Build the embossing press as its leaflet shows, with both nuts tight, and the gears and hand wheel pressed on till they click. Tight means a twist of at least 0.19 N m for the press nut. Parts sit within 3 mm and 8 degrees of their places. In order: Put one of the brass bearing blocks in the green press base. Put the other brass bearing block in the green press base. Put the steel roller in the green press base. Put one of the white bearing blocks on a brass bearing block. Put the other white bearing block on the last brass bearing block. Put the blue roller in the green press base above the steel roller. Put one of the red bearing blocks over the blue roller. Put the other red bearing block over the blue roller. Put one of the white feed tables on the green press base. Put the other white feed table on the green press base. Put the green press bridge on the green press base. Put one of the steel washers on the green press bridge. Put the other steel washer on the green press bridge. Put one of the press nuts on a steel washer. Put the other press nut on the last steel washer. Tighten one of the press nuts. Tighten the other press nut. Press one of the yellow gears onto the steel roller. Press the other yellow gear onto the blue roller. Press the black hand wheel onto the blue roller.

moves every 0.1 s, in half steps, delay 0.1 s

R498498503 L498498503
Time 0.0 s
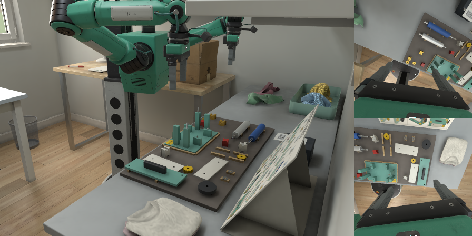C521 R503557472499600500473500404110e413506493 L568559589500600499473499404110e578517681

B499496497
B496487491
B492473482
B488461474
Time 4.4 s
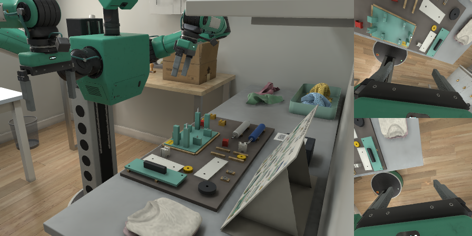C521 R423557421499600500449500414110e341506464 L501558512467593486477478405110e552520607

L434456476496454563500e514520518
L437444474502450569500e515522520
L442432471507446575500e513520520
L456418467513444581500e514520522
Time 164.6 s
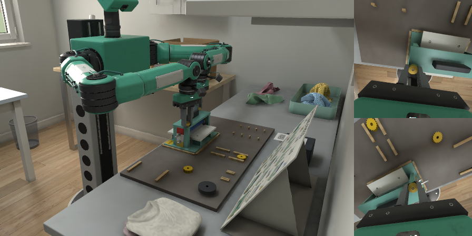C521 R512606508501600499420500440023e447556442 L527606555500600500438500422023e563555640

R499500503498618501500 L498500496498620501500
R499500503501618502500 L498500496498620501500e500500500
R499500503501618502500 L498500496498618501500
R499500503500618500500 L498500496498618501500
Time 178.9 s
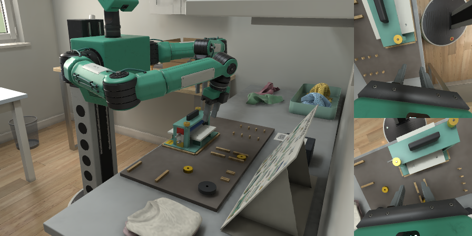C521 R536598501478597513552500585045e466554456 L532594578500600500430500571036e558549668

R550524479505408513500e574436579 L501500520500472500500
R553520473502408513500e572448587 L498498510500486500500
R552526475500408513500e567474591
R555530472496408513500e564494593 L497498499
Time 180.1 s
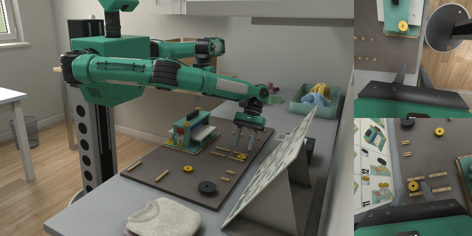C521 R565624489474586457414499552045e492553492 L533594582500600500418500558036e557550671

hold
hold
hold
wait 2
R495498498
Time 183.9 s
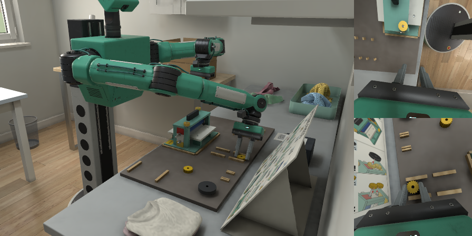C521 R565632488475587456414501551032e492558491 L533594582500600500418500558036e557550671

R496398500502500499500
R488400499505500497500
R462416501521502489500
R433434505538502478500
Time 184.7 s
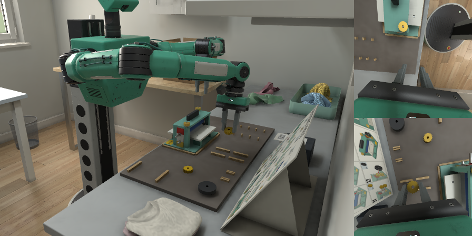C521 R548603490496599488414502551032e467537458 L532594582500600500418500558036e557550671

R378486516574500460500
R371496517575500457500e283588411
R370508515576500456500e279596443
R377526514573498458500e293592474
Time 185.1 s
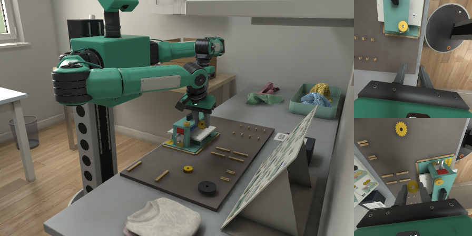C521 R523600493524590538414501552032e426550434 L533594582500600500418500558036e557550671

R391552511565498464500
R419580508549500473500
R451596510531500482500
R484596517
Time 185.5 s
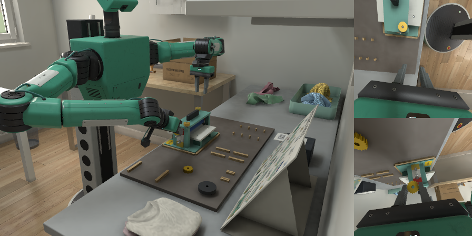C521 R500612496543554572414500551032e387570432 L532594582500600500418500558036e557550671

R507574526504500498500
R516540532
R514512527
R506500515
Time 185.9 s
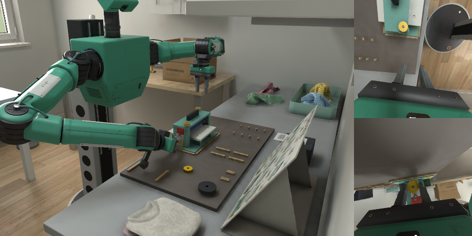C521 R501625501544550575414500551032e391576433 L533594582500600500418500558036e557550671

hold
R498498501
hold
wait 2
R500498504
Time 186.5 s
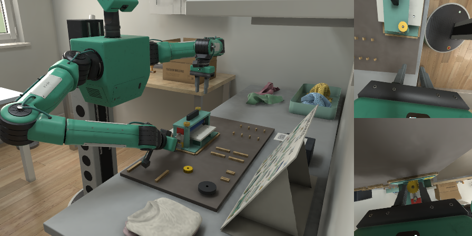C521 R502625502544550574414500551032e392576433 L532594582500600500418500558036e557550671

hold
hold
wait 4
R502498504
R503496505499502498500
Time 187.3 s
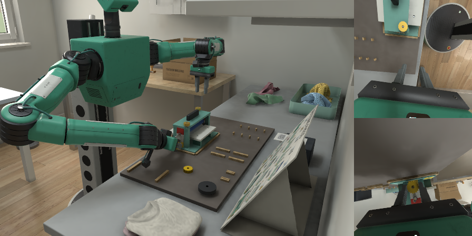C521 R502625502544550574414500551032e392576433 L532594582500600500418500558036e557550671

R505494509
R505496511
R505498513
R504498512
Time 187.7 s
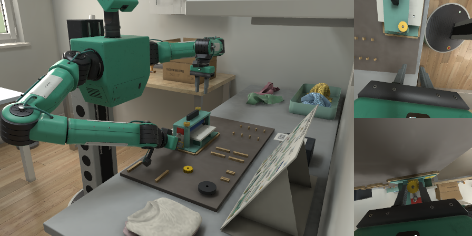C521 R503625504545550574415501552032e394576433 L532594582500600500418500558036e557550671

R504498512
R503498510
hold
hold
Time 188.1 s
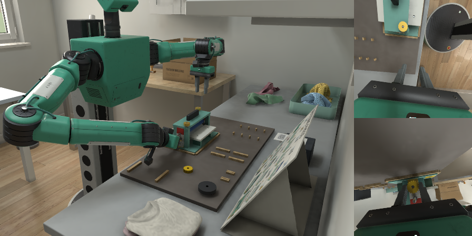C521 R504625505545550574414501552032e395576433 L532594582500600500418500558036e557550671

hold
R505498511e514494502 Le500492500
R510498520
R512500523
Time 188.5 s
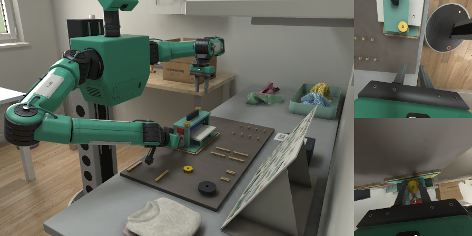C521 R505625507545550574414501552032e397575433 L532594582500600500418500558036e557548671

R511500521
hold
R510498520
hold
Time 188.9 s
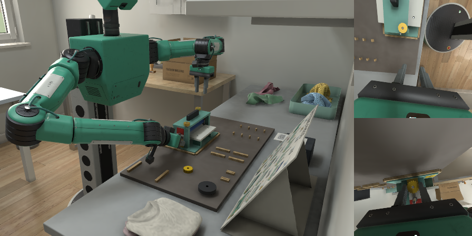C521 R505625507545551574414501552032e397575433 L532594581500600500418500558036e557549671

hold
hold
R506498511
R500498504
R495498496
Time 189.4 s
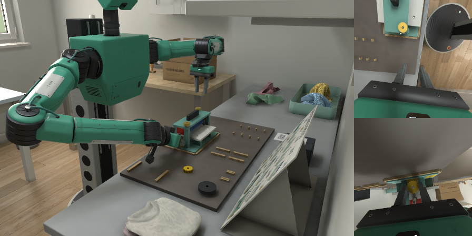C521 R505625507545551574414501552032e397575433 L532594582500600500418500558036e557549671

R493498490
R492498488
hold
hold
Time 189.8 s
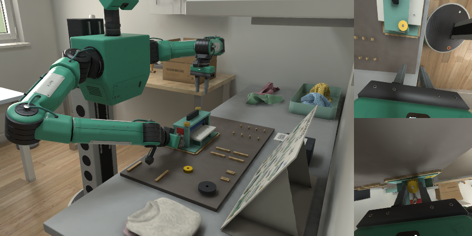C521 R505625506545550574414501552032e396576433 L533594582500600500418500558036e557549671

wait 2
R498498501
R501498506
R502498508
R503498505500500500514
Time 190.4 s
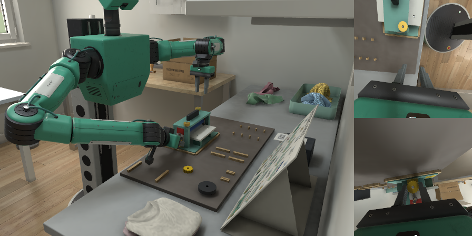C521 R505625506545550574414501552032e396576433 L532594582500600500418500558036e557549671

hold
R499498503
hold
hold
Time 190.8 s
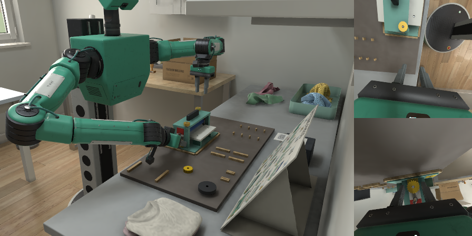C521 R505625507545550574414501552046e396576433 L532594582500600500418500558036e557549671

hold
R485482479
R474464459496498500500
R478444457490498503500
R493434470480496510500
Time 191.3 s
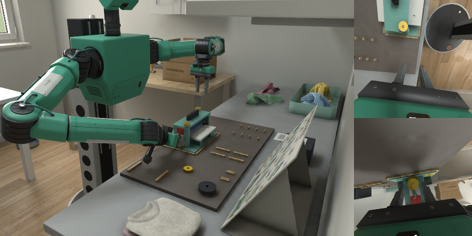C521 R502620501545552573414502551046e391571432 L532594582500600500418500558036e557549671

R509446466458490524500
R518468452435486536506e591426489
R523490439422486540500
R522502430415486541500
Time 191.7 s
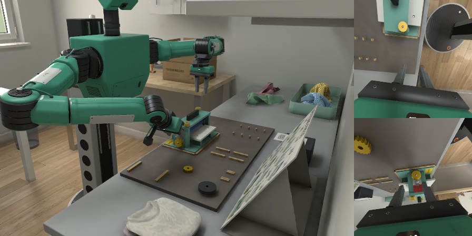C521 R503612495532575559411502546051e399562431 L532594582500600500418500558036e557549671

R523510427413486540500
R523516427411486537500
R524520429412486534500e636448540
R522526430413486531500e634458550
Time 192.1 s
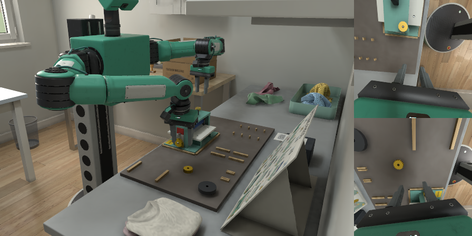C521 R509614478501600498406501535052e431546436 L533594582500600500418500558036e557549671

R520536443428488526500
R515550459445490519500
R507554478469494509500
R499548494
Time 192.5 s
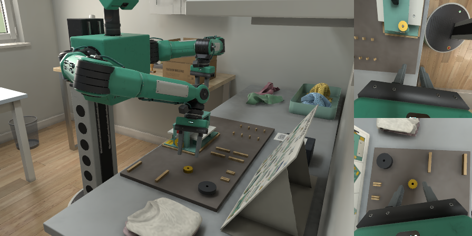C521 R513621467487589456404500528052e446544442 L533594582500600500418500558036e557549671

R497528499
hold
R499500503
R498500501
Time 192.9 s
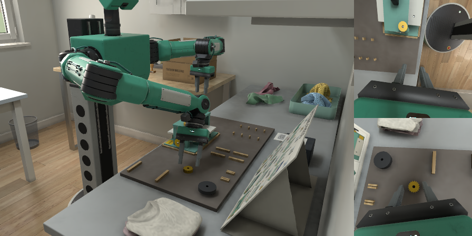C521 R513627466487587452404500527052e449547444 L532594582500600500418500558036e557548671

hold
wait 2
R497498499
hold
hold
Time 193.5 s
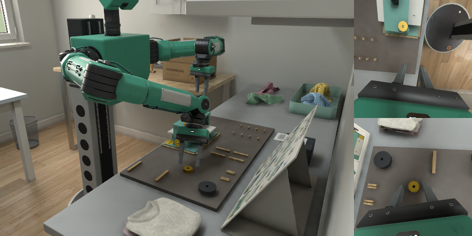C521 R513628466487587452404500527052e449547444 L533594582500600500418500558036e557549671

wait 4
R497502499
R497506499499500498500
R497508499
R496510500
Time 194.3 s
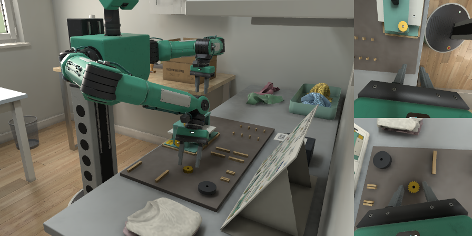C521 R513629466487586451404501527052e449548444 L533594582500600500418500558036e557549671

R496510502
R498512501
R498510501
R497510499
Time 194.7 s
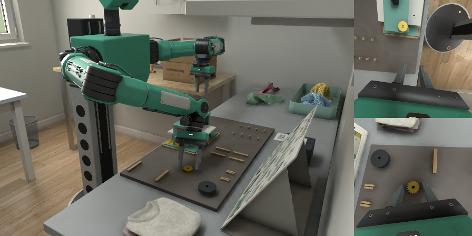C521 R513631466487587451404501527052e449549444 L533594582500600500418500558036e557548671

R497510499
R498510501
R498498501
hold
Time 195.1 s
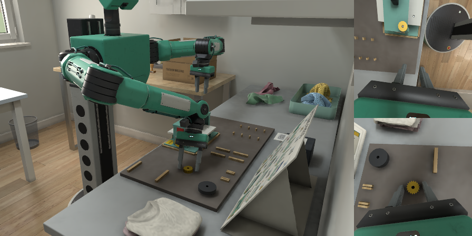C521 R513632466487586451404501527052e449550444 L532594582500600500418500558036e557548671

hold
hold
hold
hold
R498498501500500500460
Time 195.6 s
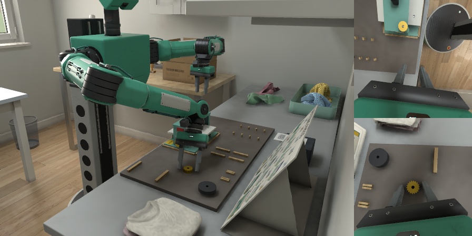C521 R513632466487587451404501527052e449550444 L533594582500600500418500558036e557549671

R498498501500500500460
R498498501500500500461
hold
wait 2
R498462501
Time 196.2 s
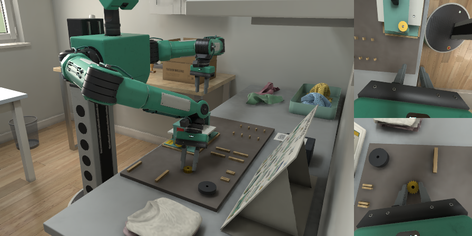C521 R513632466487587452404501527031e449550444 L533594582500600500418500558036e557548671

R498426501
R495406507510502497500
R488410515523506493500
R476432528548510484500
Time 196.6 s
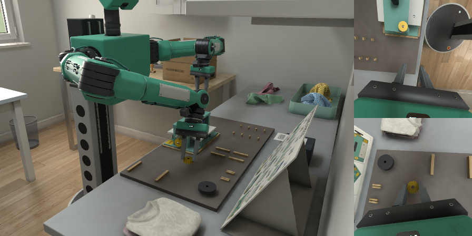C521 R513620467488588454404501527031e446544442 L533594582500600500418500558036e557548671

R468458543570512478500
R465476550582514471500e373536455
R466484551585514468500e366546463
R467488553585514465500e363554474
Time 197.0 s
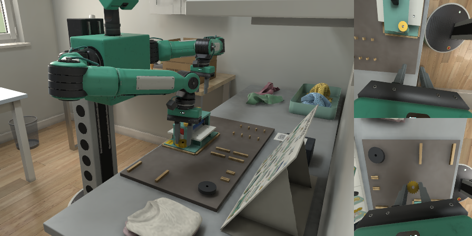C521 R506609476503600503407501536031e419548432 L532594582500600500418500558036e557548671

R466490556585514463500
R468492552582514462500
R468496548579514462500
R473506539569514464500
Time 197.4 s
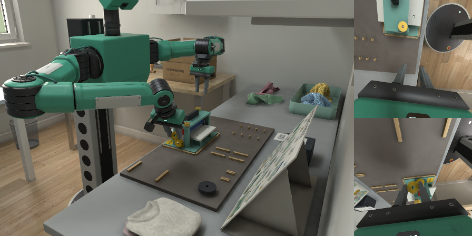C521 R501608486526583550410501544031e398557431 L532594582500600500418500558036e557549671

R480516531554512470500
R494540528533506481500
R508556529
R516544532e532516497
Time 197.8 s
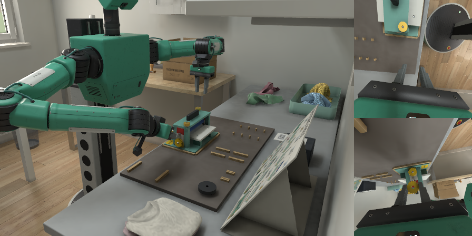C521 R497611492544551574414501551031e383566433 L532594582500600500418500558036e557549671

R516518530e528508497
R507500519e517502498
R500498509
R498498501500502500500
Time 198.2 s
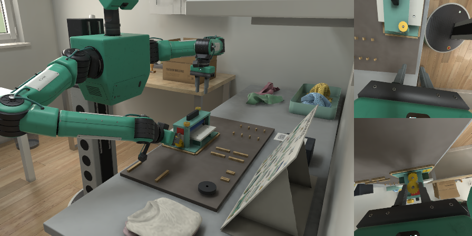C521 R500617498544550574414500551031e388569432 L532594582500600500418500558036e557549671

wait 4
R499498503
hold
hold
R499498503
